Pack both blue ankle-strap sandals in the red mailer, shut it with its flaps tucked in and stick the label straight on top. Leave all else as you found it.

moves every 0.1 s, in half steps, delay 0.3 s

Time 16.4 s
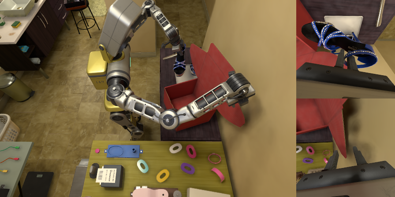C558 R600671345543589513586455525046e518661322 L550704467542590513518479596011e495653526

L505462395498544500500e538478446
L513472392498544498500e542484437
L517480392500542500500
L523488391498540500500
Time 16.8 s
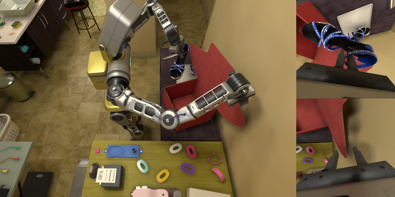C558 R600671345543589513586455525046e518661322 L548692447544590499547478585011e501646518

L527496391498540500500
L529502392498538498500
L533506394498538498500e532510420
L535510398498536500500e528514419
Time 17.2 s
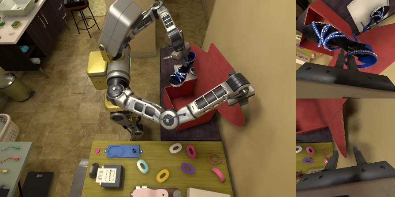C558 R600671345543589513586455525046e518661322 L552689423541590485571479567011e510644503

L540514399500534500500e525520411
L540518401500530498500e520526409
L542520405498524498500e514528406
L538520420498516500500e507526413
